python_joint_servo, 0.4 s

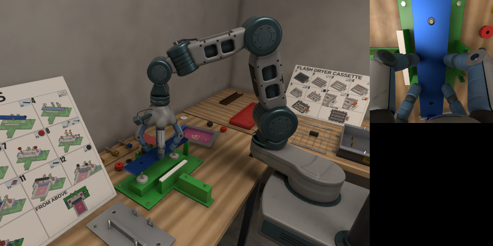R joints 14 -50 13 106 0 61 81, 515 172 125, 0 0 -100, 70 -71 0, 64, tips 0 -41 158, 42 0 158, 0 42 158, -41 0 158. Torso joints 585. Base. Camera 78 683 551, 50 -75 -44, -82 -57 5
arm.servo_j([0.246, -0.867, 0.230, 1.847, -0.006, 1.064, 1.420])
arm.gripper.move(0.064)
arm.move_thumb(0.000, -0.041, 0.158)
arm.move_index(0.042, 0.000, 0.158)
arm.move_middle(0.000, 0.042, 0.158)
arm.move_ring(-0.041, 0.000, 0.158)
torso.move(0.585)
base.move(0.000, 0.000, 0.000)

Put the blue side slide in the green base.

arm.servo_j([0.248, -0.869, 0.244, 1.863, -0.007, 1.033, 1.420])
arm.gripper.move(0.050)
arm.move_thumb(0.000, -0.017, 0.149)
arm.move_index(0.009, 0.000, 0.144)
arm.move_middle(0.000, 0.008, 0.144)
arm.move_ring(-0.008, 0.000, 0.144)
